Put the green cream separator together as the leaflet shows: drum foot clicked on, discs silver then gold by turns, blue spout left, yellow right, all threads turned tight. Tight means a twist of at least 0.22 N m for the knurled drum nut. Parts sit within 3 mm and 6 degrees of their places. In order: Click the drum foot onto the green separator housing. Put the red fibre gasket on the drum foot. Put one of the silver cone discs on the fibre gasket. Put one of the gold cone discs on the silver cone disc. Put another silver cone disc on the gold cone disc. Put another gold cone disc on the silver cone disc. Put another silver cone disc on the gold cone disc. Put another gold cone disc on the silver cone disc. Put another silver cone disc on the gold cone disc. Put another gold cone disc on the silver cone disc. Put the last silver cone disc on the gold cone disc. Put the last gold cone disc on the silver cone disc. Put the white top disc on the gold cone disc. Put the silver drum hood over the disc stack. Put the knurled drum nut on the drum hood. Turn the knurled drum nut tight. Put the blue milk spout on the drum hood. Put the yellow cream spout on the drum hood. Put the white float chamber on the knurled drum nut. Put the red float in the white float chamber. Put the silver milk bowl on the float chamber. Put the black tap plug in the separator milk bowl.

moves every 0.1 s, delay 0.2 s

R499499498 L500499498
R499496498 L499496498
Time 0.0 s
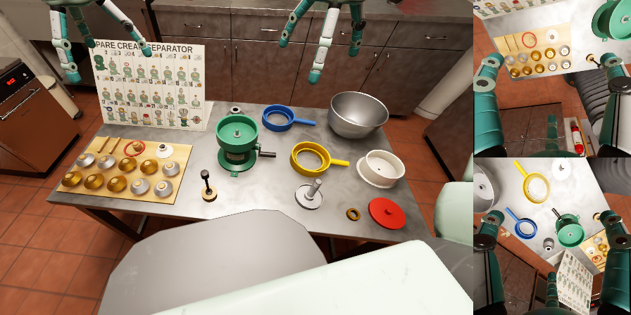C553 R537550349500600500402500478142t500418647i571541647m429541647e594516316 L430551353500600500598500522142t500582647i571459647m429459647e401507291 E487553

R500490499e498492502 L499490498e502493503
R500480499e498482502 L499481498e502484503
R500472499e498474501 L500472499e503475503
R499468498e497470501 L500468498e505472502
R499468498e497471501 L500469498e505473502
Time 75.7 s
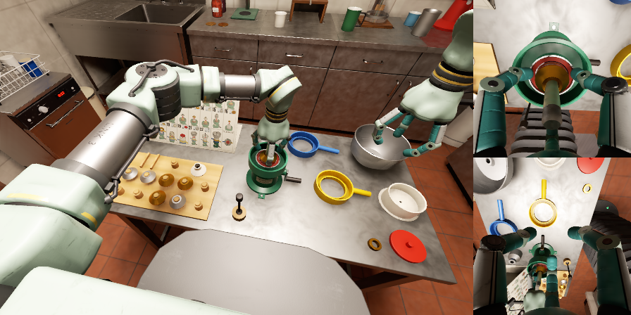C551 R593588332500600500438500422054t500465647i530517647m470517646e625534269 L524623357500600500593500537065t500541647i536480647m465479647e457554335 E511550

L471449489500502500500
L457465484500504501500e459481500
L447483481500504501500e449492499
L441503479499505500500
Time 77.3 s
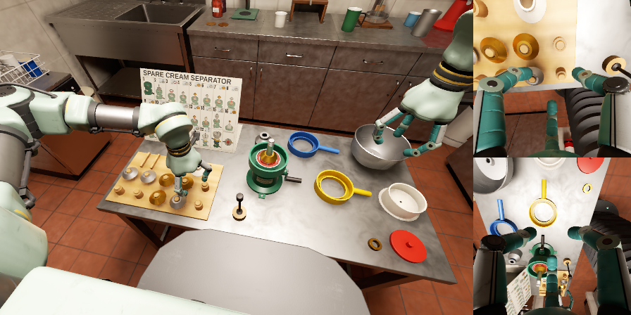C551 R593588332500600500438500422054t500465647i530517647m470517646e626534270 L457638335500600500598500520066t500541647i536479647m464479647e390560319 E511550

L475521490500502500500
L486510494
hold
hold
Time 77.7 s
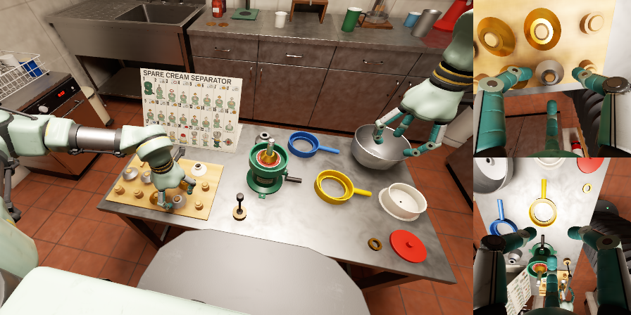C551 R593588333500600500438500422054t500465647i530517647m470517646e626534270 L446647331500600500599500517066t500541647i536479647m464479647e383564313 E511550

hold
hold
L500499499
L501499499
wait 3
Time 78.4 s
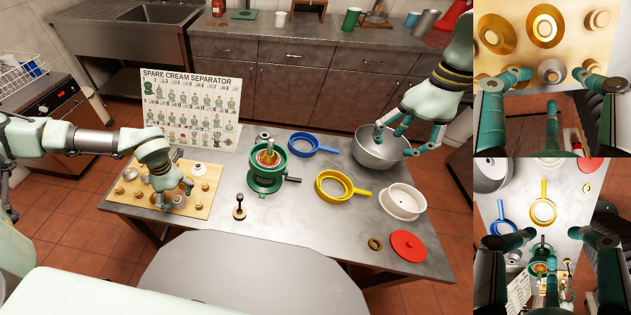C551 R593588333500600500438500422054t500465647i530517647m470517646e626534270 L446647331500600500599500517066t500541647i536479647m464479647e383564313 E511550

L500507499
L500514500
L500520499
L500519500
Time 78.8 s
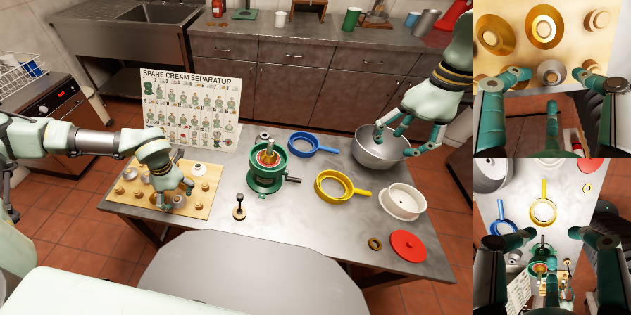C551 R593588333500600500438500422054t500465647i530517647m470517646e626534270 L446650331500600500599500517066t500541647i536479647m464479647e383565313 E511550

L500517499
L500513499
hold
L500502499
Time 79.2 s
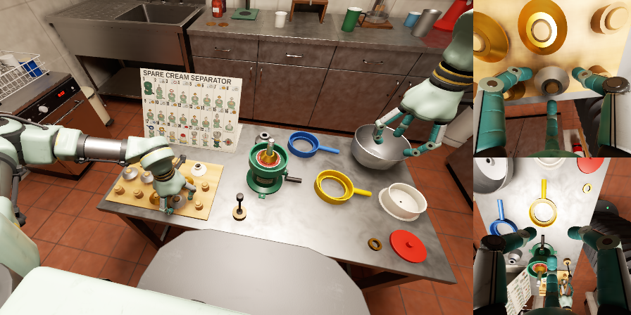C551 R593588333500600500438500422054t500465647i530517647m470517646e626534270 L446656331500600500599500517066t500541647i536479647m464479647e384569313 E511550

hold
hold
Lt500494500i496503500m505503500
hold
Lt500494500i495503500m505503500
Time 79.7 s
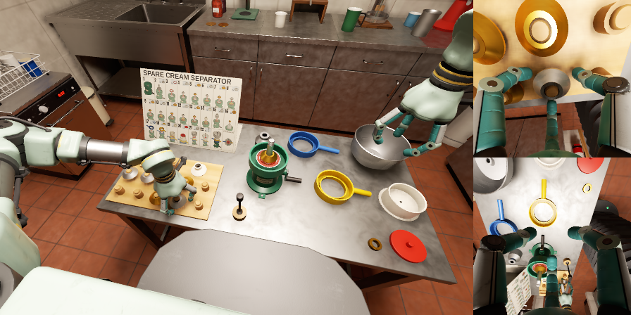C551 R593588333500600500438500422054t500465647i530517647m470517646e626534270 L446657331500600500599500517064t500540647i535480647m465479647e384570313 E511550

Lt500499500i498501500m501501500
Lt500495499i494503499m506504499
Lt500493498i492504498m508505497
hold
Li492504498m508505498
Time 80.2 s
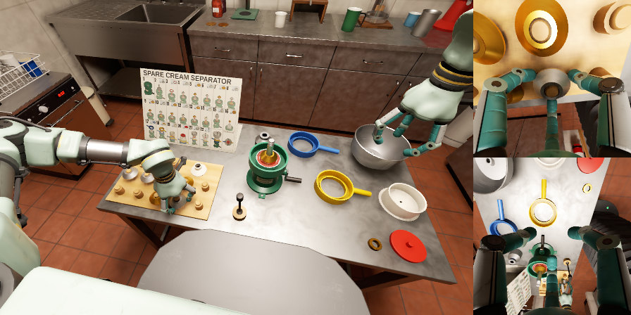C551 R593588333500600500438500422054t500465647i530517647m470517646e626534270 L446657331500600500599500517053t500534647i530483647m470483647e384570313 E511550

hold
Li492505498
L500494499t500494499m508504498
L500487499
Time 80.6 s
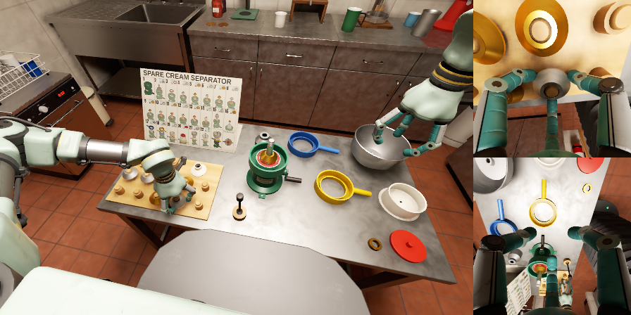C551 R593588333500600500438500422054t500465647i530517647m470517646e626534270 L446657331500600500599500517052t500534646i530483647m470483647e384570313 E511550

L504476501
L510467503
L520458506
L532450510
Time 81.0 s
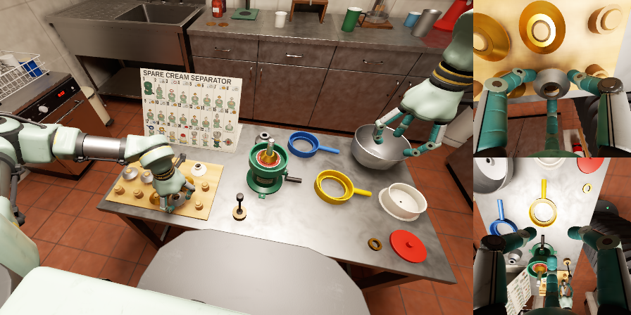C551 R593588333500600500438500422054t500465647i530517647m470517646e626534270 L448651332500600500599500517052t500534647i530483647m470483647e384566314 E511550

L541446513
L546446515
L548449515
L550451516
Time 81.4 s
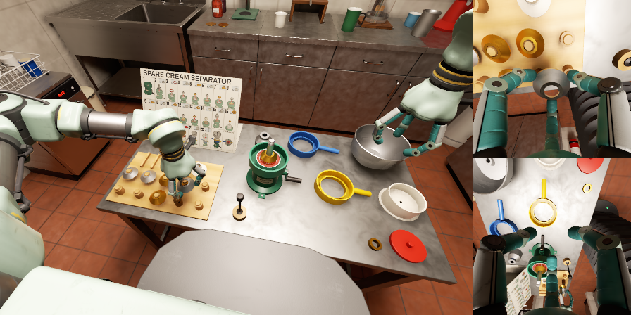C551 R593588333500600500438500422054t500465647i530517647m470517646e626534270 L461633336500600500599500517052t500534647i530483647m470483647e393558322 E511550

L552453517
L554456518
L557459518
L559464519
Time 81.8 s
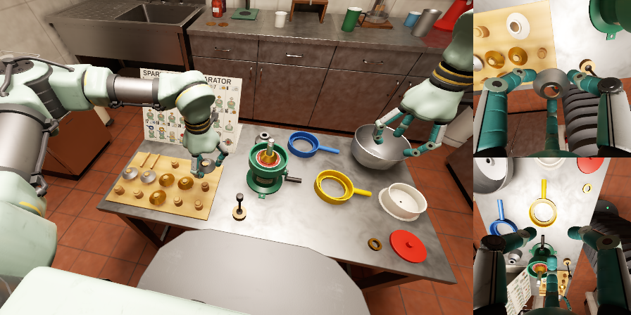C551 R593588332500600500438500422054t500465647i530517647m470517646e626534270 L479616343500600500599500517052t500534647i530483647m470483647e411548330 E511550

L561470520501500500500
L563477521
L564487521
L562498520
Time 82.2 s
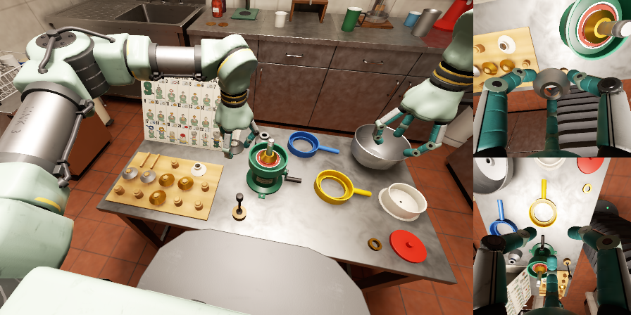C551 R593588332500600500438500422054t500465647i530517647m470517646e626534270 L501605350500600500599500517052t500534647i530483647m470483647e433541335 E511550

L552507517
L538512513
L522511508
hold
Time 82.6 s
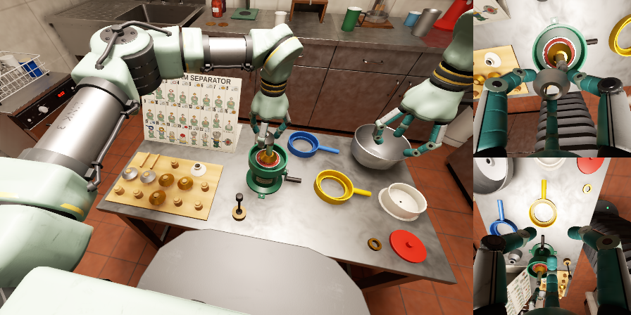C551 R593588332500600500438500422054t500465647i530517647m470517646e625534270 L521606356499600500599501517052t500534647i530483647m470483647e454542335 E511550

hold
hold
hold
hold
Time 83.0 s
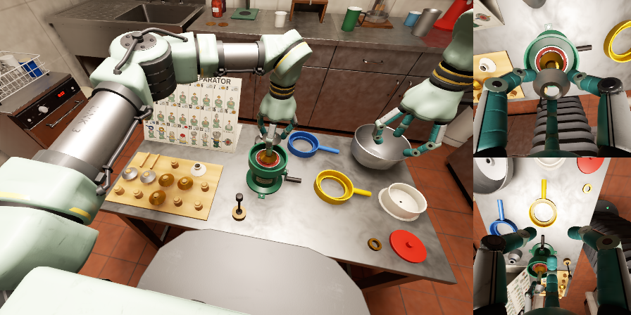C551 R593588332500600500438500422054t500465647i530517647m470517646e625534270 L524608357500600500599500517052t500534647i530483647m470483647e457543335 E511550

hold
hold
L498499499
hold
hold
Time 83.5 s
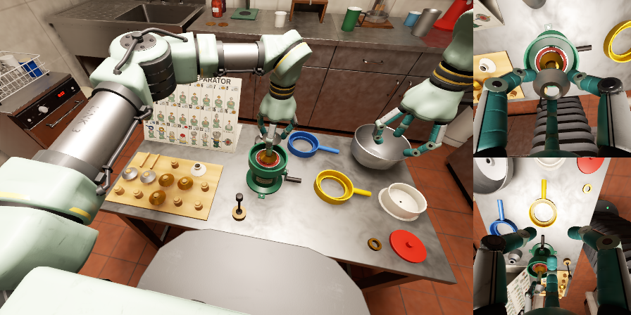C551 R593588332500600500438500422054t500465647i530517647m470517646e625534270 L524608357500600500599500517052t500534647i530483647m470483647e457543335 E511550

hold
L498504499
L498511499
L498521499
L499528499
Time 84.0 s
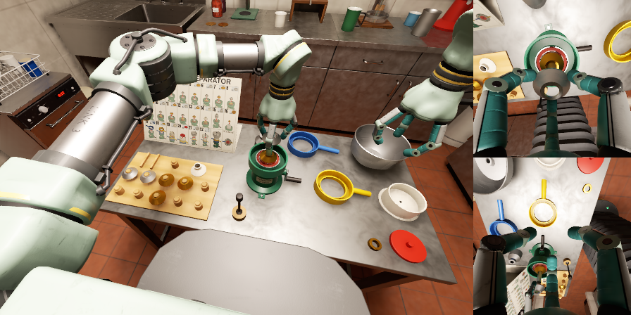C551 R593588332500600500438500422054t500465647i530517647m470517646e625534270 L524609357500600500599500517052t500534647i530483647m470483647e457545335 E511550

L499533498
L499533498
L498528499
L498520499
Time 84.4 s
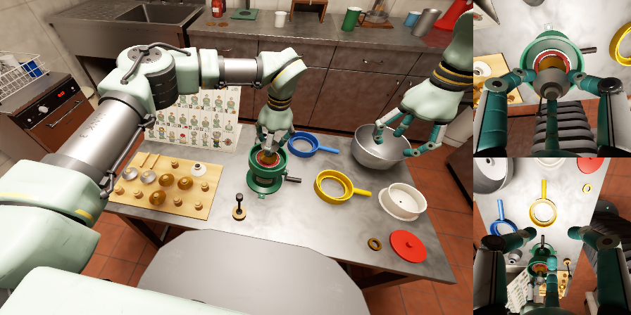C551 R593588332500600500438500422054t500465647i530517647m470517646e625534270 L524621357500600500599500517052t500534647i530483647m470483647e457552335 E511550

L499513499
L499509499
hold
L499501499
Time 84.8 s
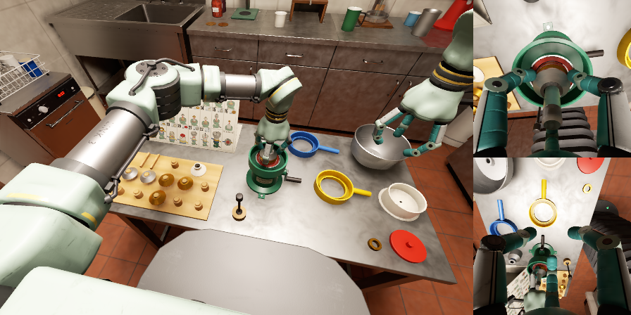C551 R593588332500600500438500422054t500465647i530517647m470517646e625534270 L524627357500600500599500517052t500534647i530483647m470483647e458556335 E511550

hold
hold
L498498499500499500500t500497499i496502499m504502499
L498498499500498500500t500499500i499500500m501500500
L498498499500497500500t500502500i501499500m499499500
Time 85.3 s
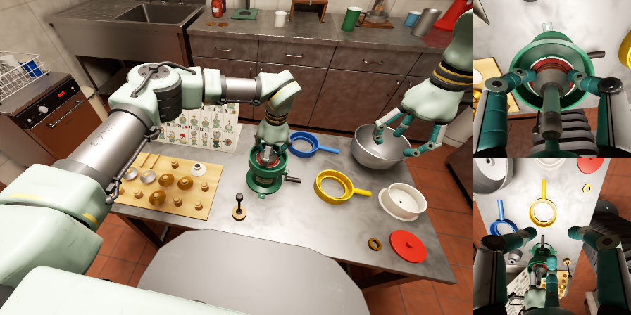C551 R593588332500600500438500422054t500465647i530517647m470517646e625534270 L524628357500600500599500517052t500534647i530483647m470483647e458556335 E511550

L499497499500497500500t500503500i502499500m498499500
L499489499t500504500i503498500m497498500
L498477499t500506500i505497500m495497500
L495461498500499500500i504498500m496498500
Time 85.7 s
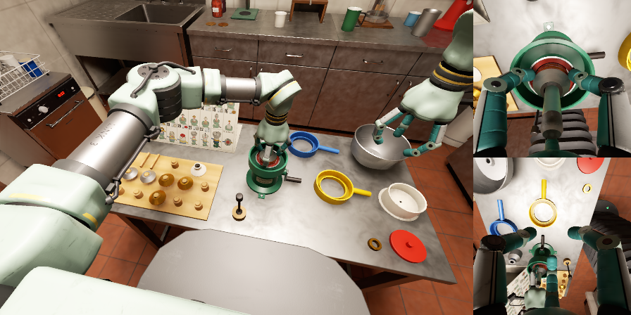C551 R593588332500600500438500422054t500465647i530517647m470517646e625534270 L524628357500600500598500521057t500537647i532482647m469481647e458556335 E511550

L490450496i502499500
L479447493
L466452491500499500500
L451467488500498500500
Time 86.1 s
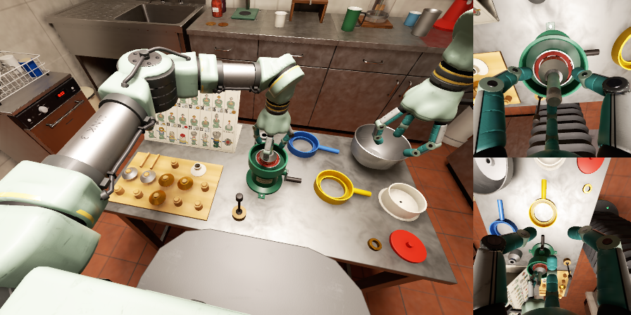C551 R593588332500600500438500422054t500465647i530517647m470517646e625534270 L522614357500600500598500522066t500542647i536479647m465479647e453545335 E511550

L441482486
L435499484499498500500
L435511483499498500500
L436520483499497500500e441517490
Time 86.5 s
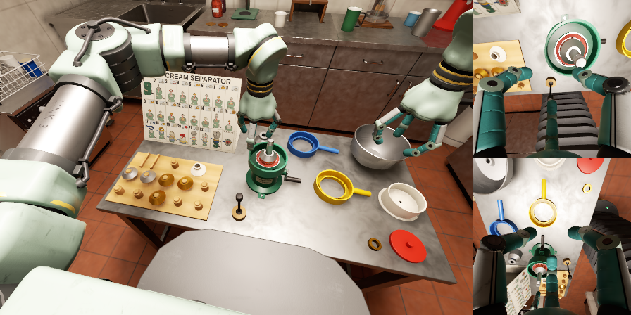C551 R593588332500600500438500422054t500465647i530517647m470517646e626534270 L502604352500600501597500523067t500542647i536479647m464479647e433539335 E511550

L438525484e443522487
L440529484500498500500e444521483
L441531485500498500500e447521480
L442534485
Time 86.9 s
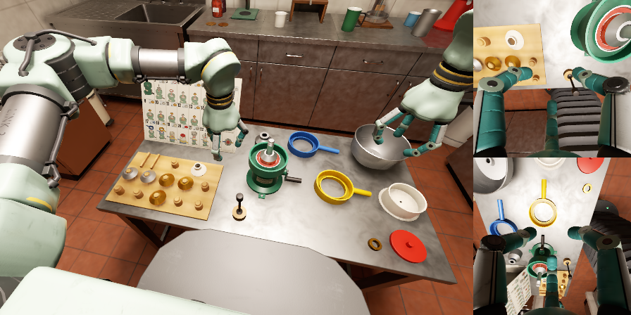C551 R593588332500600500438500422054t500465647i530517647m470517646e626534270 L482611348500600500597500526067t500542647i536479647m464479647e411546330 E511550

L442535485499498501500
L443536485
L444537486500498500500
L445537486500498500500
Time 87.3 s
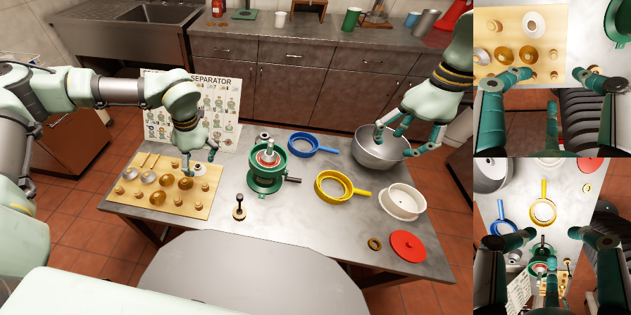C551 R593588332500600500438500422054t500465647i530517647m470517646e626534270 L461624343500600500596500528067t500542647i536479647m464479647e393553321 E511550

L446538486500498500500
L448536486500498500500
L452534487
L462526490
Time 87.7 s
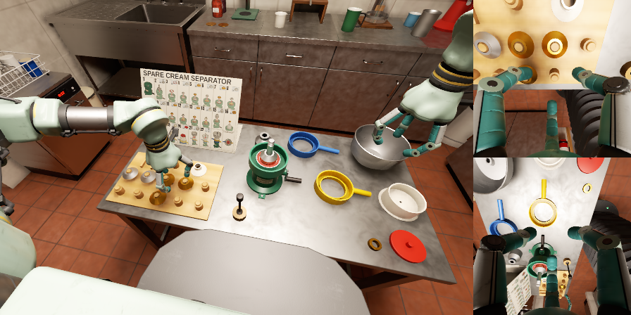C551 R593588332500600500438500422054t500465647i530517647m470517646e626534270 L442638339500600500595500530067t500542647i536479647m464479647e378560309 E511550

L473518493
L485509496
hold
hold
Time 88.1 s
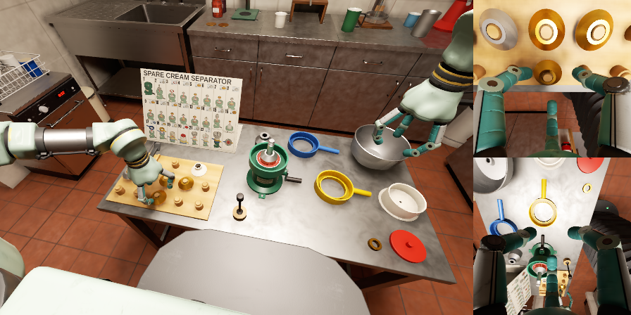C551 R593588333500600500438500422054t500465647i530517647m470517646e626534270 L429647336500600500595500531067t500542647i536479647m464479647e372562301 E511550

L500498499500499500500
hold
L500499499
L501506499
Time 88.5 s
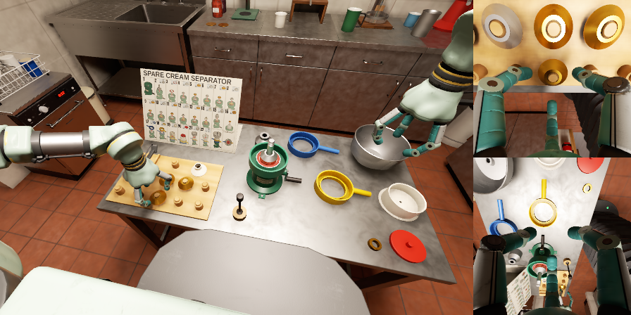C551 R593588333500600500438500422054t500465647i530517647m470517646e626534270 L427648336500600500595500532067t500542647i536479647m464479647e372562301 E511550

L501513499
L501518499
L501519499
L501517499
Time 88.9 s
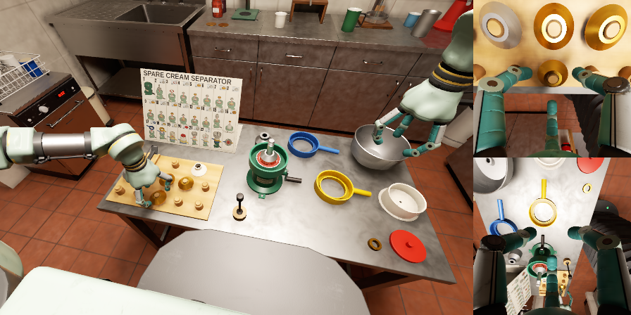C551 R593588333500600500438500422054t500465647i530517647m470517646e626534270 L428651336500600500595500532067t500542647i536479647m464479647e372564302 E511550

L501513498
L500507499
hold
L500499499
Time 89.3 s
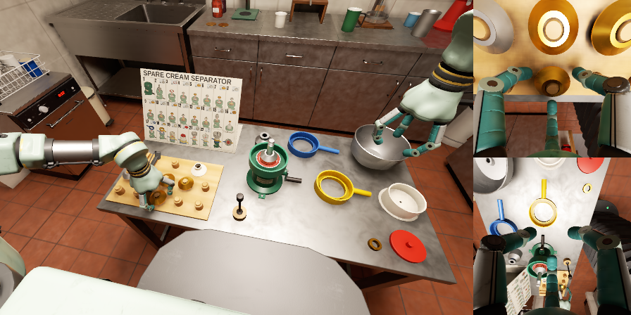C551 R593588333500600500438500422054t500465647i530517647m470517646e626534270 L428657335500600500595500532067t500542647i536479647m464479647e374567303 E511550

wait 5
L501498499
hold
hold
hold
Lt500495500i496502500m504503500
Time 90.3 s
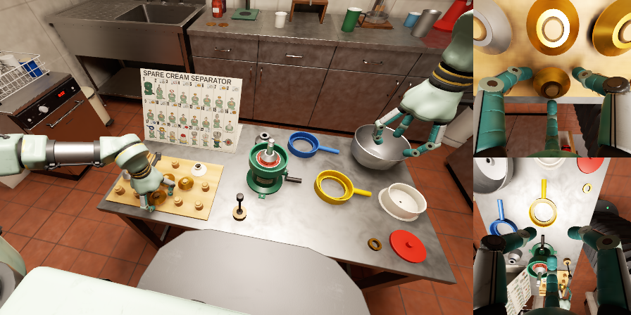C551 R593588333500600500438500422054t500465647i530517647m470517646e626534270 L428657335500600500595500532067t500542647i536479647m464479647e374567303 E511550

Li495503500m505503500
Lt500494500
L500499499t500498500i498501500m502501500
Lt500495499i494503499m506503499
Lt500493498i492505497m509505497
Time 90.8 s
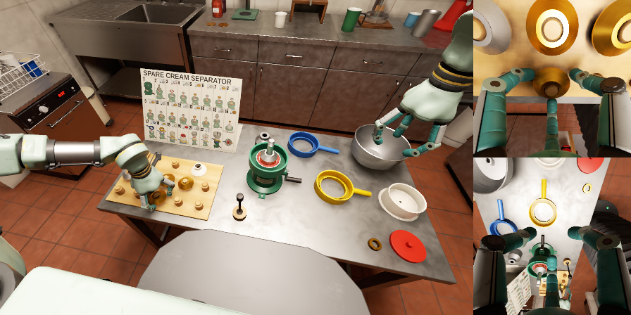C551 R593588333500600500438500422054t500465647i530517647m470517646e626534270 L428657335500600500595500532056t500536647i532482647m469482647e374567303 E511550

hold
Li492504498
Lm507504498
hold
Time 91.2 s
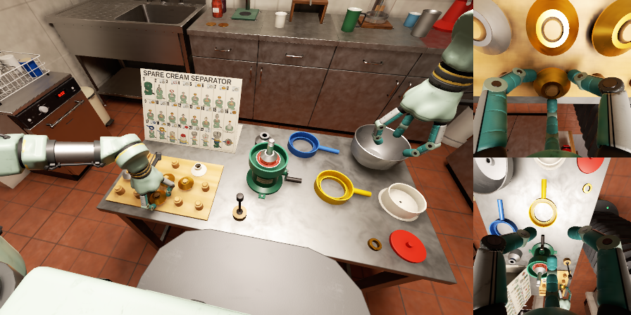C551 R593588333500600500438500422054t500465647i530517647m470517646e626534270 L428657335500600500595500532052t500534646i530483646m470483646e374567303 E511550

L500498499
L500492499
L501484500
L506474501
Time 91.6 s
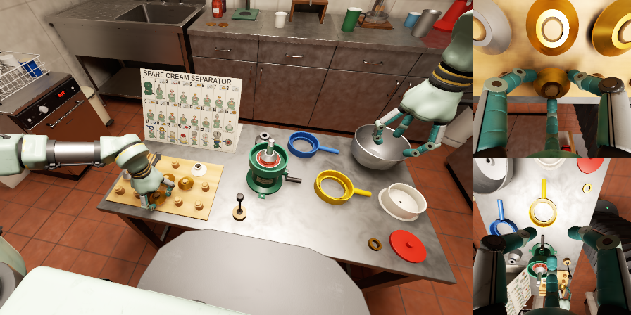C551 R593588333500600500438500422054t500465647i530517647m470517646e626534270 L428657335500600500595500532052t500534646i530483646m470483646e374567303 E511550

L513467502
L525460505
L536455507e520483525
L544453510e528480532
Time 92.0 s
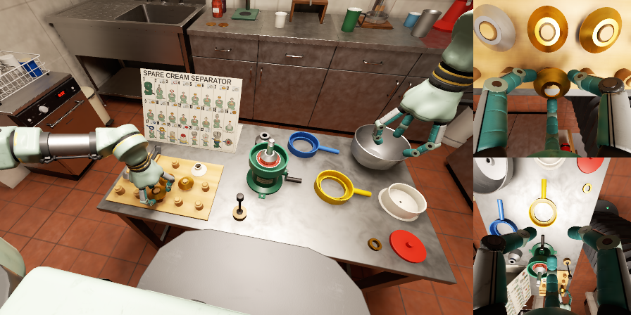C551 R593588333500600500438500422054t500465647i530517647m470517646e626534270 L434644337501600500595499532052t500534646i530483646m470483646e374563304 E511550

L547454510500500501500
L549456511
L551458511
L552459511
